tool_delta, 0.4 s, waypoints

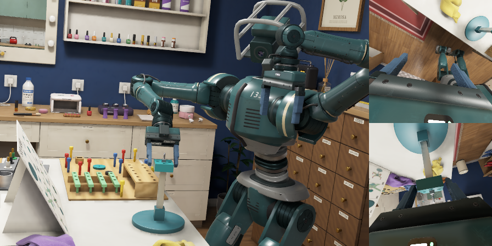R -29 402 1522, 11 69 -71, 99 1 16, 73. L 273 185 1308, 0 100 0, -55 0 83, 110. Base. Camera 603, 2 17 98, 100 -10 0

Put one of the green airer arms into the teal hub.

R450500452 B500500500
